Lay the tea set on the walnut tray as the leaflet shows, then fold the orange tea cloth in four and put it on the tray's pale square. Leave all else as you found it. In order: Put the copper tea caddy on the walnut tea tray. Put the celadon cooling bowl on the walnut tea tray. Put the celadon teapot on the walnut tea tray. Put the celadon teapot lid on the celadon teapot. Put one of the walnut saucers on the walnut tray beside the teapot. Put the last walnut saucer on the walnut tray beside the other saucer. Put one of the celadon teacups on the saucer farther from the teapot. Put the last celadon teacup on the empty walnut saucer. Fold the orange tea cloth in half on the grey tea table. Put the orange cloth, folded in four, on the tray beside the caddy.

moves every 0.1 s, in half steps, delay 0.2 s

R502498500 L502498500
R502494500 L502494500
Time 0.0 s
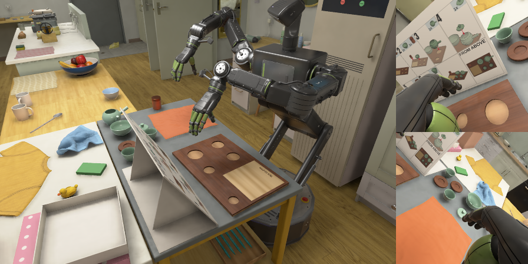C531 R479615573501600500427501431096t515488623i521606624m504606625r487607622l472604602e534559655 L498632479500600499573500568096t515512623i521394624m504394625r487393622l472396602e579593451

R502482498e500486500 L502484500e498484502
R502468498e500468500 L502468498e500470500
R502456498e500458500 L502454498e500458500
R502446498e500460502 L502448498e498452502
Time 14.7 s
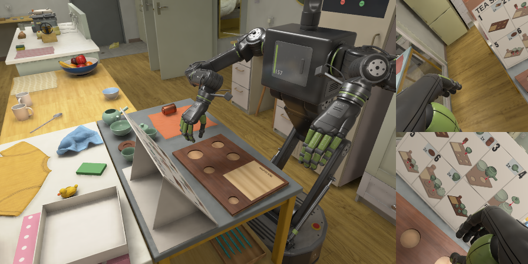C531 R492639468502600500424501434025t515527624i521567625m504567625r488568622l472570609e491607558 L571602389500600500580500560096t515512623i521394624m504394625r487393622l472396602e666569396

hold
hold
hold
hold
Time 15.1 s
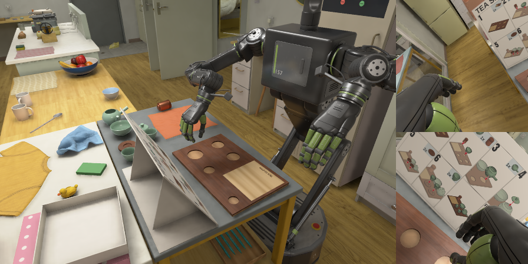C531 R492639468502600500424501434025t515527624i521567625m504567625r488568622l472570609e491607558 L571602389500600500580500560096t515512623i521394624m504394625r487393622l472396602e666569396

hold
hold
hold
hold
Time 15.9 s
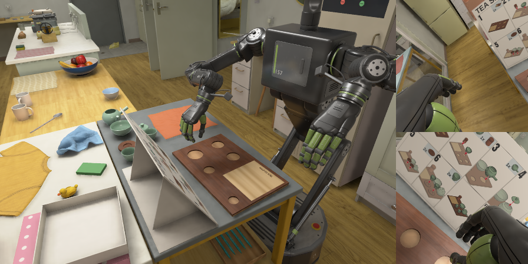C531 R492639469502600500424501434025t515527624i521567625m504567625r488568622l472570609e491607558 L571602389500600500580500560096t515512623i521394624m504394625r487393622l472396602e666569396

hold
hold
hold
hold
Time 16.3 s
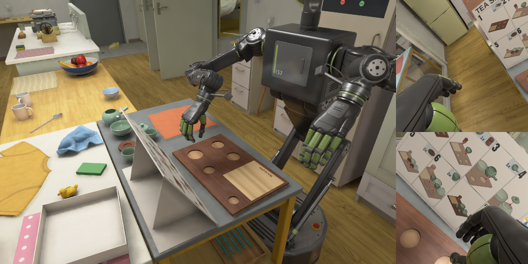C531 R492639469502600500424501434025t515527624i521567625m504567625r488568622l472570609e491607558 L571602389500600500580500560096t515512623i521394624m504394625r487393622l472396602e666569396

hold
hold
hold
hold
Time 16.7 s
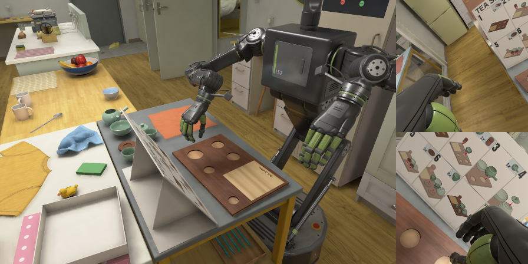C531 R492639469502600500424501434025t515527624i521567625m504567625r488568622l472570609e491607558 L571602389500600500580500560096t515512623i521394624m504394625r487393622l472396602e666569396

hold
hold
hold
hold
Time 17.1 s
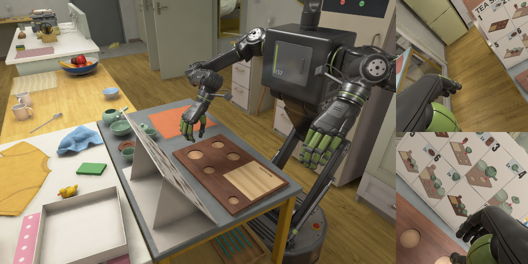C531 R492639469502600500424501434025t515527624i521567625m504567625r488568622l472570609e491607558 L571602389500600500580500560096t515512623i521394624m504394625r487393622l472396602e666569396

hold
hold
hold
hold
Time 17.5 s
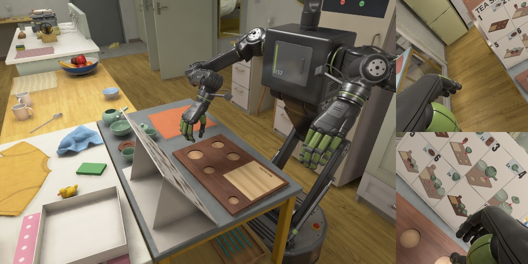C531 R492639469502600500424501434025t515527624i521567625m504567625r488568622l472570609e491607558 L571602389500600500580500560096t515512623i521394624m504394625r487393622l472396602e666569396

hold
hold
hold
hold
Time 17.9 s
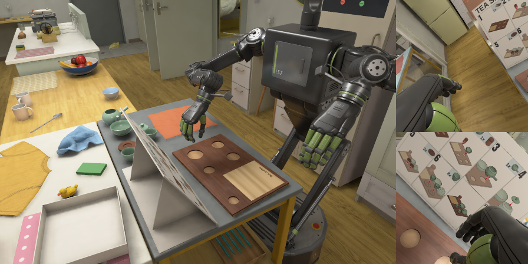C531 R492639469502600500424501434025t515527624i521567625m504567625r488568622l472570609e491607558 L571602389500600500580500560096t515512623i521394624m504394625r487393622l472396602e666569396

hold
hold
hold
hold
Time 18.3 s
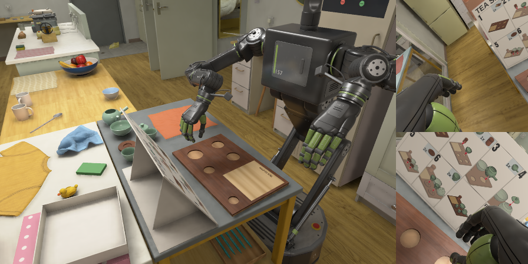C531 R492639469502600500424501434025t515527624i521567625m504567625r488568622l472570609e491607558 L571602389500600500580500560096t515512623i521394624m504394625r487393622l472396602e666569396

R493490517t500497500i500503500m500502500r500502500l500502500
R483482536t500486500i500515500m500514500r500512500l500514500
R471478559500502500500t500474500i500526500m500520501r500521501l499522499
R461482578t500476500i500524500m500524500r500520501l500520498
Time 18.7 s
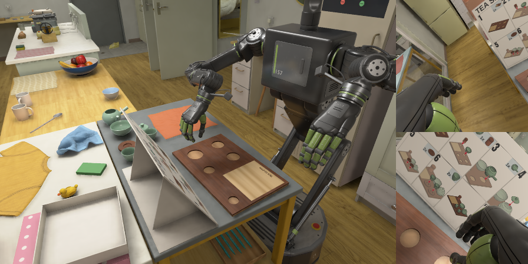C531 R491638470501600500424501434026t515527624i521567626m504568625r488568622l472570609e491607559 L571602389500600500580500560096t515512623i521394624m504394625r487393622l472396602e666569396

R454484590500502500500r500517499l501511497
R452486597l501506498
R451486599500502500500t500498500
R450488597
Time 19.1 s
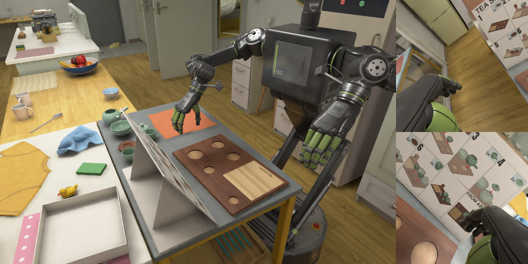C531 R483635485501600500424501435077t515501625i521594626m504593626r487591623l472593608e492601576 L571602389500600500580500560096t515512623i521394624m504394625r487393622l472396602e666569396

R452488597500504500500
R454488596
R455486598
R456486598500502500500
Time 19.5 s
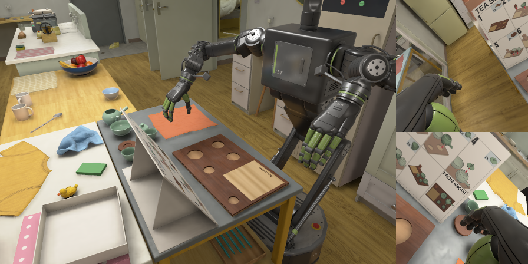C531 R471632508502600500422501437081t515499625i521595626m504595625r487596621l473595607e501585602 L571602389500600500580500560096t515512623i521394624m504394625r487393622l472396602e666569396

R461488600
R463488600500504500500
R463488600
R465488602e551440530
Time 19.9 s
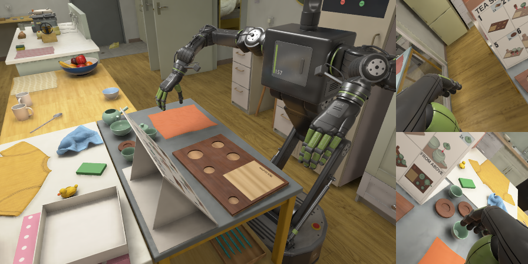C531 R463630527502600500422501438081t515499625i521595626m504595625r487596621l473595607e509572613 L571602389500600500580500560096t515512623i521394624m504394625r487393622l472396602e666569396

R467488603500502500500
R469486603500504500500
R473488605
R475488605502502500500
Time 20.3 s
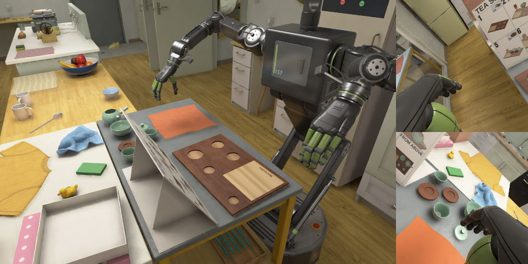C531 R455627549502600500420501439081t515499625i521595626m504595625r487596621l473595607e520558620 L571602389500600499580500560096t515512623i521394624m504394625r487393622l472396602e666569396

R475488605
R477488602500502500500
R477490604500502500500
R477492602502502500500
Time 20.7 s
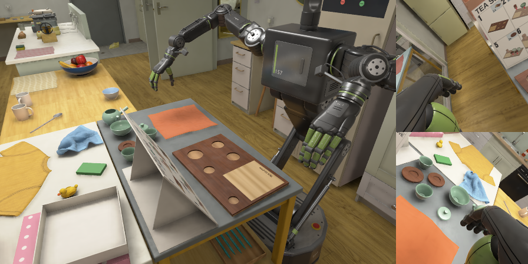C531 R449625572502600500419502441081t515499625i521595626m504595625r487596621l473595607e528552622 L571602389500600499580500560096t515512623i521394624m504394625r487393622l472396602e666569396

R478500596502502500500
R481508584
R489518553
R494524527
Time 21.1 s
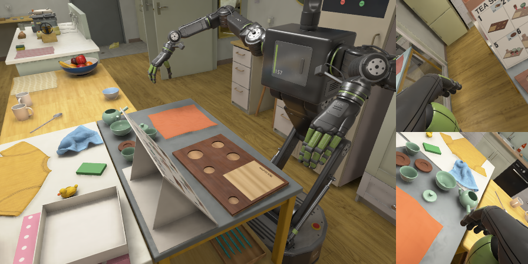C531 R444624594502600500418501443081t515499625i521595626m504595625r487596621l473595607e532554625 L571602389500600499580500560096t515512623i521394624m504394625r487393622l472396602e666569396

R499516510
R500502502500502502500
hold
hold
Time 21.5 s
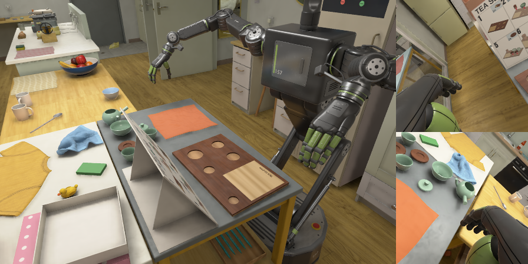C531 R442628602502600500418502443081t515499625i521595626m504595625r487596621l473595607e531557625 L571602390500600499580500560096t515512623i521394624m504394625r487393622l472396602e666569396

hold
B500497495
B500492485
B499485474
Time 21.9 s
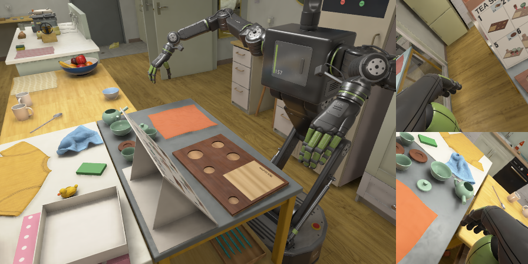C531 R442628602501600500418501443081t515499625i521595626m504595625r487596621l473595607e531557625 L571602389500600499580500560096t515512623i521394624m504394625r487393622l472396602e666569396

B499479464
B498473455
B498469446
B497464438
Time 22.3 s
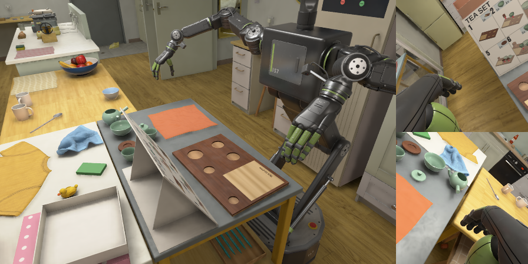C531 R447628622501600500413501451081t515499625i521595626m504595625r487596621l473595607e538557639 L557602398500600500585500552096t515512623i521394624m504394625r487393622l472396602e648569397

B497461432
B496459428
B496457423
B495455421
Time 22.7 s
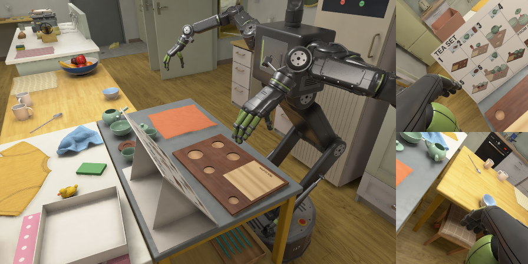C531 R462628663501600500405501468081t515499625i521595626m504595625r487596621l473595607e557557664 L527602423500600500594500535096t515512623i521394624m504394625r487393622l472396602e615569405

R502498499 B495454420
B495455421
B496457424
B496458427
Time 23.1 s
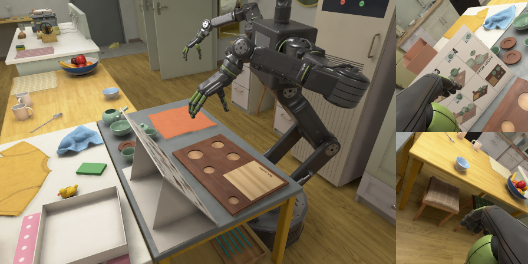C531 R488628704501600499401501489081t515499625i521595626m504595625r487596621l473595607e577557683 L501602456500600500599500515096t515512623i521394624m504394625r487393622l472396602e588569417

B497460432
B497465439
B497469446
B498474454
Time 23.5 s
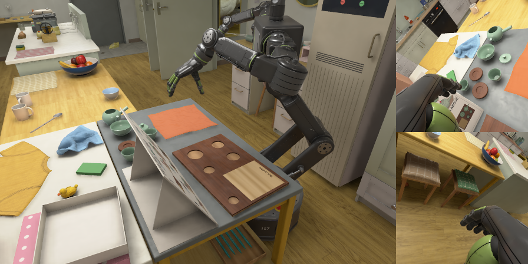C531 R524628742501600499401501511081t515499625i521595626m504595625r487596621l473595607e606557700 L482602496500600499600500492096t515512623i521394624m504394625r487393622l472396602e558569439

B499479463
B499485473
B500491483
hold
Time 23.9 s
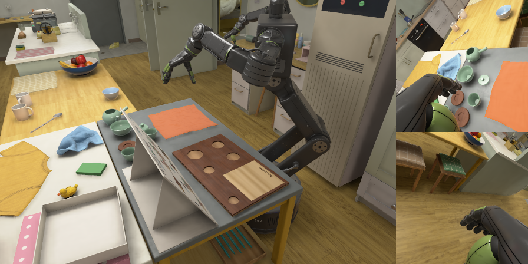C531 R551628760500600499403501525081t515499625i521595626m504595625r487596621l473595607e626557708 L474601524499600499598500478096t515512623i521394624m504394625r487393622l472396602e541569456

hold
hold
hold
hold
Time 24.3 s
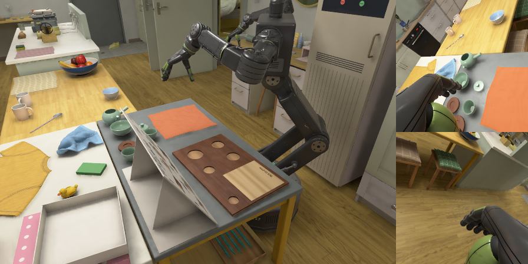C531 R557628763500600499404501528081t515499625i521595626m504595625r487596621l473595607e631557709 L473602529500600500597500475096t515512623i521394624m504394625r487393622l472396602e538569459

hold
hold
hold
R496496495
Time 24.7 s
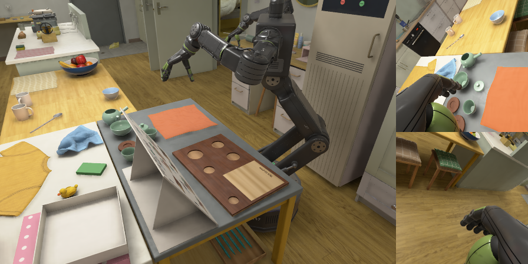C531 R557628764501600499404501528081t515499625i521595626m504595625r487596621l473595607e630557709 L473602529499600500597500475096t515512623i521394624m504394625r487393622l472396602e538569460

R487492484500496500500
R475486469501490503500
R459478450499482504500
R446472434499478504500
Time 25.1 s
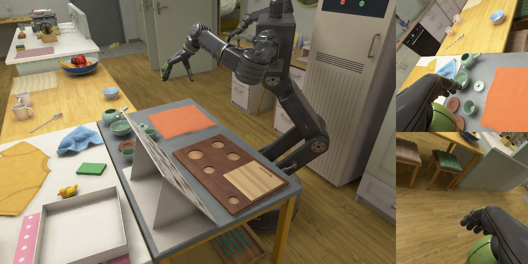C531 R556628762501600499404501527081t515499625i521595626m504595625r487596621l473595607e630557709 L473602529499600500597500475096t515512623i521394624m504394625r487393622l472396602e538569460

R438468424499476504500
R433466421499474504500
R431468420501472506500
R431468420501472506500
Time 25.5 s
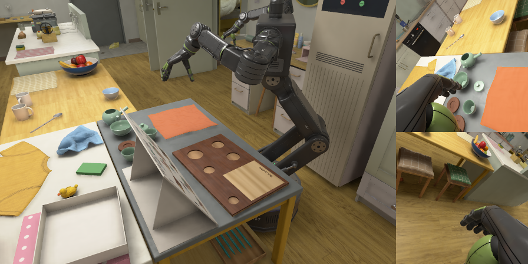C531 R545623749498600498401498512081t515499625i521595626m504595625r487596621l473595607e630557709 L473602529499600500597500475096t515512623i521394624m504394625r487393622l472396602e538569460

R431466420498472506500
R432466418498474506500
R434468419498474506500
R437468419499472504500
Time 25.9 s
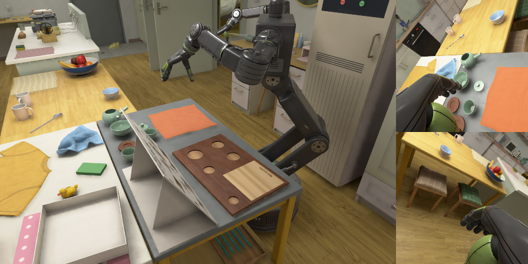C531 R530616732494600498401494491081t515499625i521595626m504595625r487596621l473595607e626559712 L473602529499600500597500475096t515512623i521394624m504394625r487393622l472396602e538569460

R438468417499472504500
R440470414498472506500
R447472411498472506500
R450472406497472505500
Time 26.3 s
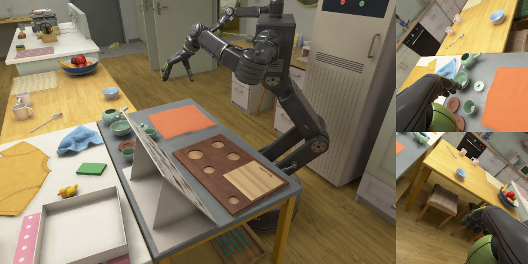C531 R516609714491600496405491471081t515499625i521595626m504595625r487596621l473595607e616565716 L473602529499600500597500475096t515512623i521394624m504394625r487393622l472396602e538569460

R456472405497472505500
R459474404497472505500
R464476400497472505500
R469478399498470503500
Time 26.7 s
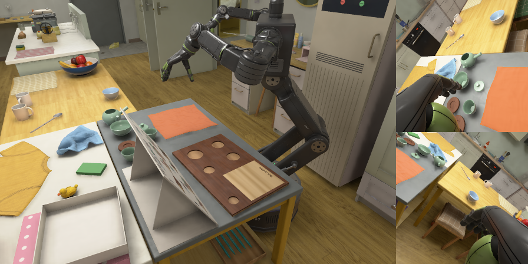C531 R503603692489599492415486450081t515499625i521595626m504595625r487596621l473595607e599574719 L473602529500600500597500475096t515512623i521394624m504394625r487393622l472396602e538569460

R473480397498470503500e426522496
R477482398495472504500e425518490
R482482394495472504500e427518487
R487484395495472504500e423514482
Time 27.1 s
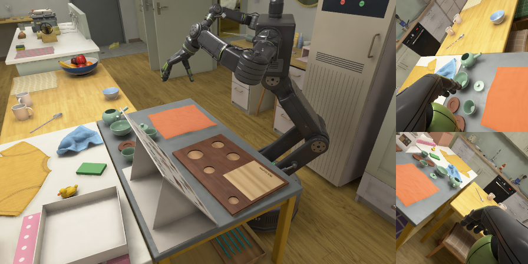C531 R496598670488598487428483432081t515499625i521595626m504595625r487596621l473595607e582580718 L473602529500600500597500475096t515512623i521394624m504394625r487393622l472396602e538569460

R487484395495472504500
R488484393495472504500
R487482395495472504500
R487484395496472502500
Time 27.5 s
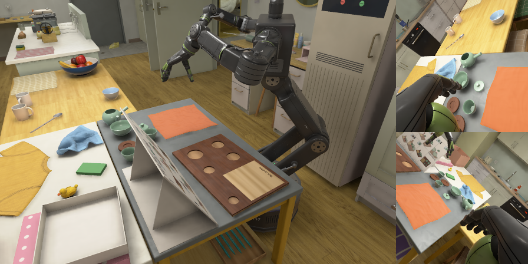C531 R493596649489598482443479421081t515499625i521595626m504595625r487596621l473595607e569582715 L473602529500600500597500475096t515512623i521394624m504394625r487393622l472396602e538569460

R489484396496472502500
R489484396495472504500
R488484403495474504500e431496448
R491486414497478505500
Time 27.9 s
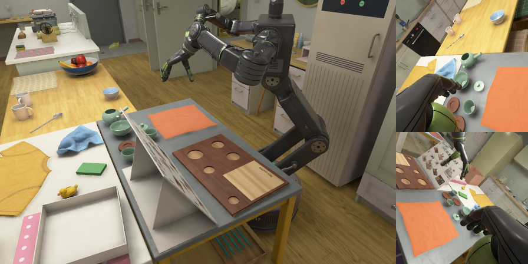C531 R490592623492597477463476410081t515499625i521595626m504595625r487596621l473595607e546584702 L473602529500600500597500475096t515512623i521394624m504394625r487393622l472396602e538569460

R494488438498484503500
R496492459497488501500
R500494483497494501500
R502498497
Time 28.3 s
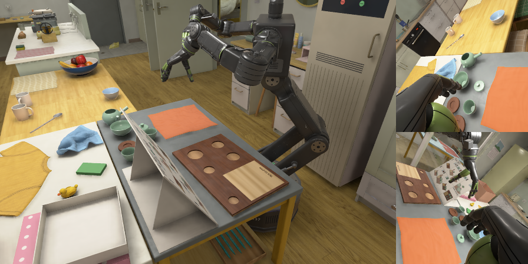C531 R487590607494596474477474406081t515499625i521595626m504595625r487596621l473595607e537583694 L473602529500600500597500475096t515512623i521394624m504394625r487393622l472396602e538569459

hold
hold
hold
hold
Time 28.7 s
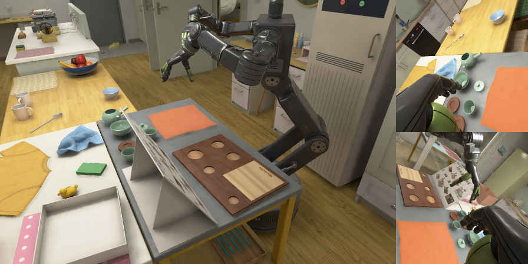C531 R487590605494596473480473406081t515499625i521595626m504595625r487596621l473595607e535583692 L473602529500600500597500475096t515512623i521394624m504394625r487393622l472396602e538569460

R503498502
R505498503
hold
hold
R503498502
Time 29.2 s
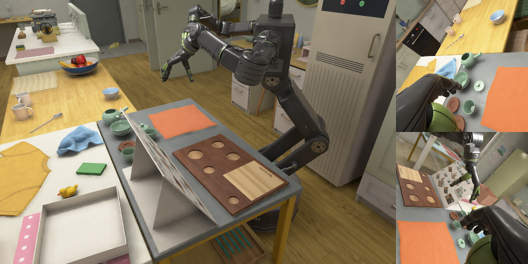C531 R487590605494596473479472406081t515499625i521595626m504595625r487596621l473595607e535583692 L473602529500600500597500475096t515512623i521394624m504394625r487393622l472396602e538569460

hold
B501499499
B504496497
B509492495
B514487492
B519483488
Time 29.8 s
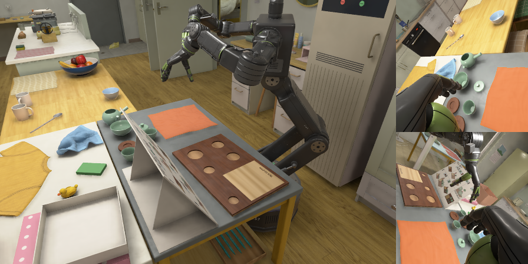C531 R487590606494596473479473406081t515499625i521595626m504595625r487596621l473595607e535583694 L472602530500600500597500475096t515512623i521394624m504394625r487393622l472396602e537569461

B524478485
B528474483
B531471481
B535467478
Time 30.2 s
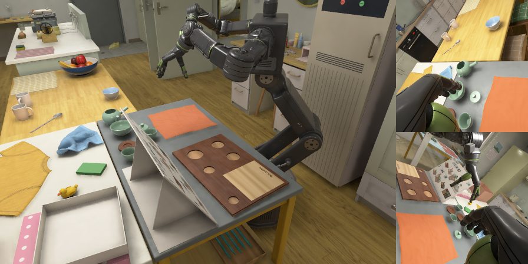C531 R482590618493596473476473407081t515499625i521595626m504595625r487596621l473595607e533584704 L465602543499600500596501472096t515512623i521394624m504394625r487393622l472396602e527569471

B538464476
B542460474
B545458472
B547455470
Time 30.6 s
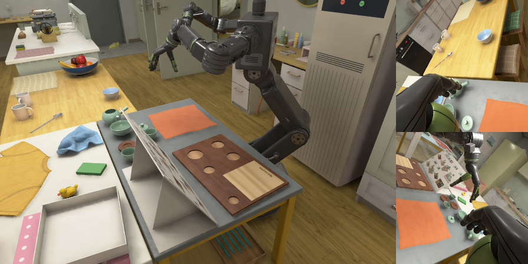C531 R474590642492596474470473409081t515499625i521595626m504595625r487596621l473595607e530584725 L451602568500600500594500466096t515512623i521394624m504394625r487393622l472396602e509569493

B549453469
B550452468
B551451467
B552450467
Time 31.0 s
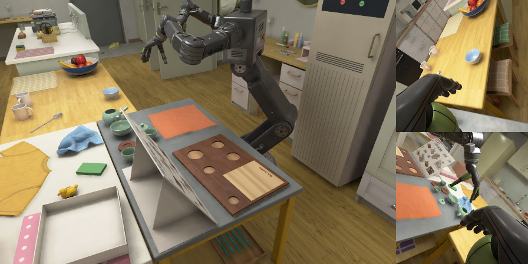C531 R465590677489596475462473412081t515499625i521595626m504595625r487596621l473595607e529584754 L436602604500600500591500457096t515512623i521394624m504394625r487393622l472396602e486569524

B553449467
B553449467
B553449466
B552451467
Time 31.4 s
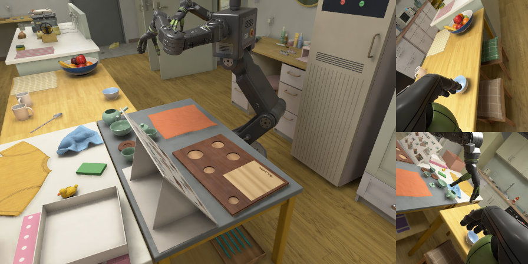C531 R458590715487596476454472416081t515499625i521595626m504595625r487596621l473595607e530583786 L423602646500600500586500449096t515512623i521394624m504394625r487393622l472396602e465569561

B550452468
B549453469
B546455471
R504498501 B544458472
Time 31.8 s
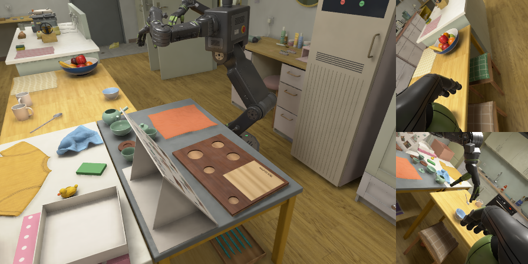C531 R456590755485596477445472421081t515499625i521595626m504595625r487596621l473595607e534583817 L413602690500600500580500440096t515512623i521394624m504394625r487393622l472396602e448569601

B541461474
B539464476
B535467478
B531471480
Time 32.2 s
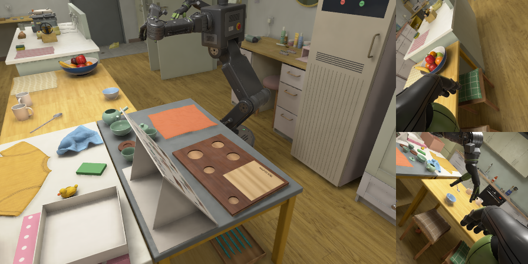C531 R457590789483596478439472426081t515499625i521595626m504595625r487596621l473595607e540583844 L409602728500600500575500434096t515512623i521394624m504394625r487393622l472396602e436569636

B527475483
B523479486
B518483489
B514487491
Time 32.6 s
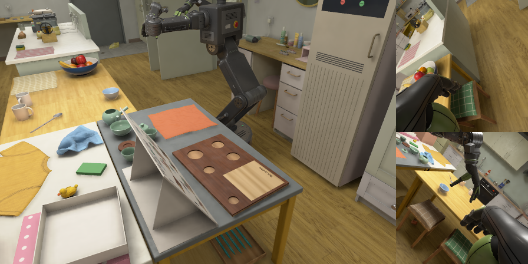C531 R460590813481596479434472430081t515499625i521595626m504595625r487596621l473595607e546583863 L408602755500600500571500429096t515512623i521394624m504394625r487393622l472396602e429569661

B509492494
B505496497
hold
hold
